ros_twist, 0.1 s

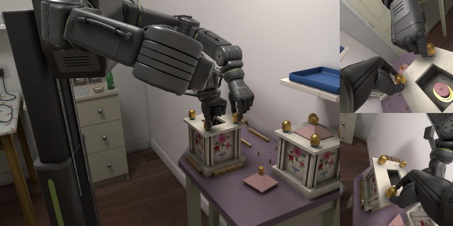R 401 -42 176, 0 0 -100, 35 94 0, 6, tips 11 26 103, 13 52 105, 5 38 52, -9 36 47, -18 35 43. L 490 8 176, 0 0 -100, -32 95 0, 10, tips 13 -24 104, 13 -54 105, 6 -38 54, -9 -36 48, -18 -35 44. Base. Camera 352 -877 555, -8 92 -37, 100 6 -6

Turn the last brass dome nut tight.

right_twist: {linear: {x: 0.000, y: 0.000, z: 0.000}, angular: {x: 0.00, y: 0.00, z: -0.15}}
right_gripper: {position: 0.000}
right_thumb: {thumb_x: 0.000, thumb_y: 0.000, thumb_z: 0.000}
right_index: {index_x: 0.000, index_y: 0.000, index_z: 0.000}
right_middle: {middle_x: 0.000, middle_y: 0.000, middle_z: 0.000}
right_ring: {ring_x: 0.000, ring_y: 0.000, ring_z: 0.000}
right_little: {little_x: 0.000, little_y: 0.000, little_z: 0.000}
left_twist: {linear: {x: 0.000, y: 0.000, z: 0.000}, angular: {x: 0.00, y: 0.00, z: 0.00}}
left_gripper: {position: 0.000}
left_thumb: {thumb_x: 0.000, thumb_y: 0.000, thumb_z: 0.000}
left_index: {index_x: 0.000, index_y: 0.000, index_z: 0.000}
left_middle: {middle_x: 0.000, middle_y: 0.000, middle_z: 0.000}
left_ring: {ring_x: 0.000, ring_y: 0.000, ring_z: 0.000}
left_little: {little_x: 0.000, little_y: 0.000, little_z: 0.000}
cmd_vel: {linear: {x: 0.000, y: 0.000}, angular: {z: 0.00}}
